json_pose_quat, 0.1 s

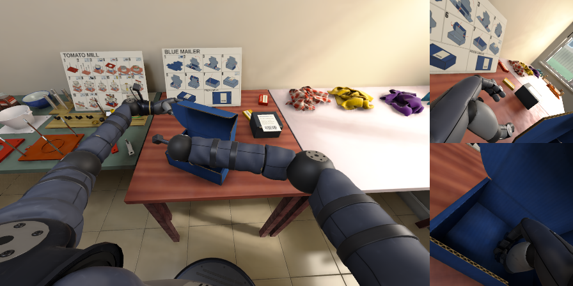R 472 185 16, 0 1 -100, 99 -14 0, 0, tips 13 42 123, 20 48 124, 7 48 124, -10 42 56, -22 42 51. L 640 303 113, -14 -96 -26, -99 14 0, 50, tips 15 -15 124, 23 -80 125, 6 -79 125, -10 -40 66, -21 -39 59. Base. Camera 122 21 523, 66 19 -73, 28 -96 0
{"right": {"position": [0.472, 0.185, 0.016], "rotation": [0.001, -0.755, -0.656, -0.004], "gripper": 0.000, "thumb": [0.013, 0.042, 0.123], "index": [0.020, 0.048, 0.124], "middle": [0.007, 0.048, 0.124], "ring": [-0.010, 0.042, 0.056], "little": [-0.022, 0.042, 0.051]}, "left": {"position": [0.640, 0.303, 0.113], "rotation": [0.460, 0.518, -0.601, 0.398], "gripper": 0.050, "thumb": [0.015, -0.015, 0.124], "index": [0.023, -0.080, 0.125], "middle": [0.006, -0.079, 0.125], "ring": [-0.010, -0.040, 0.066], "little": [-0.021, -0.039, 0.059]}, "base": [0.000, 0.000, 0.000]}

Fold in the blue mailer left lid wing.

{"right": {"position": [0.476, 0.181, 0.001], "rotation": [-0.003, -0.756, -0.654, 0.001], "thumb": [0.019, 0.070, 0.109], "index": [0.020, 0.036, 0.118], "middle": [0.004, 0.036, 0.117], "ring": [-0.010, 0.043, 0.056], "little": [-0.021, 0.041, 0.051]}, "left": {"position": [0.641, 0.304, 0.111], "rotation": [0.461, 0.519, -0.600, 0.398], "thumb": [0.014, -0.014, 0.124], "ring": [-0.010, -0.041, 0.065], "little": [-0.021, -0.039, 0.060]}}
